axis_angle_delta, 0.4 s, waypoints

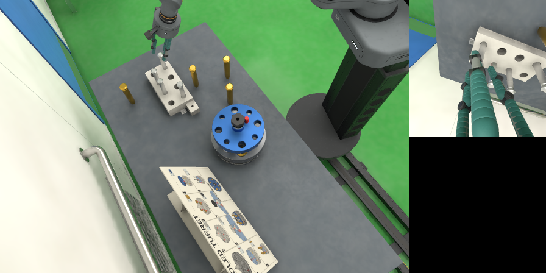R 793 -232 153, 34 -11 -93, -90 24 -36, 45. Base. Camera 729 669 1122, -1 -43 -90, -96 25 -11

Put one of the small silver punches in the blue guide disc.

position: 0.8 -0.2 -2.3; rotation: -0.18 -0.98 0.05 0.4; gripper: 3.6
base: 0.0 0.0 0.0
